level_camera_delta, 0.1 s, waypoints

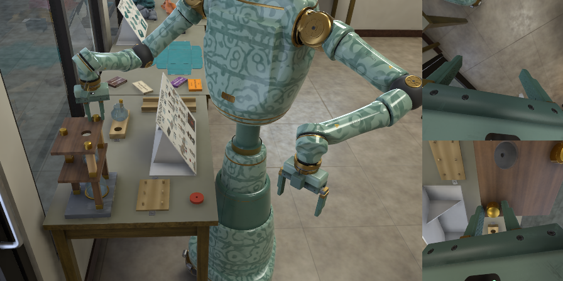R -388 744 1182, 0 100 0, -96 0 -27, 34. L 266 762 795, 0 100 0, 74 0 -67, 110. Base. Camera 1051, 2 58 82, 100 -3 0

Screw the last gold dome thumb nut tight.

R501500500500501500466 L500500500 B500500500
